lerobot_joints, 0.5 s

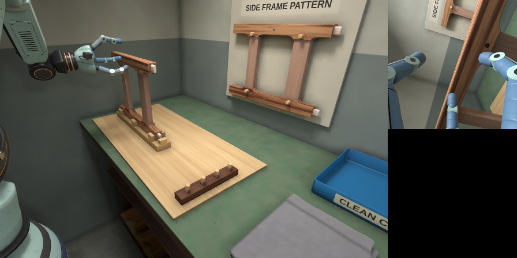R joints -60 25 113 -107 90 -25, 443 320 351, 96 -29 4, 11 21 -97, 88, tips 0 -52 147, 45 26 147, -45 26 146. Torso joints 222. Base. Camera 24 -461 467, 64 62 -45, 69 -72 -1
{"j1.pos": -60.1, "j2.pos": 24.7, "j3.pos": 112.7, "j4.pos": -107.2, "j5.pos": 90.3, "j6.pos": -24.8, "grip.pos": 62, "thumb_x.pos": 0.0, "thumb_y.pos": -52.1, "thumb_z.pos": 146.7, "index_x.pos": 44.9, "index_y.pos": 25.7, "index_z.pos": 146.6, "middle_x.pos": -44.8, "middle_y.pos": 26.2, "middle_z.pos": 146.3, "t1.pos": 222.3, "forward.pos": 0.0, "left.pos": 0.0, "turn_left.pos": 0.0}

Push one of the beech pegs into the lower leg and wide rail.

{"j1.pos": -50.8, "j2.pos": 14.1, "j3.pos": 102.4, "j4.pos": -89.9, "j5.pos": 83.9, "j6.pos": -21.5, "grip.pos": 62, "thumb_x.pos": 0.0, "thumb_y.pos": -52.0, "thumb_z.pos": 146.8, "index_x.pos": 45.2, "index_y.pos": 26.1, "index_z.pos": 146.5, "middle_x.pos": -45.0, "middle_y.pos": 26.4, "middle_z.pos": 146.4, "t1.pos": 222.3, "forward.pos": 0.0, "left.pos": 0.1, "turn_left.pos": 0.0}
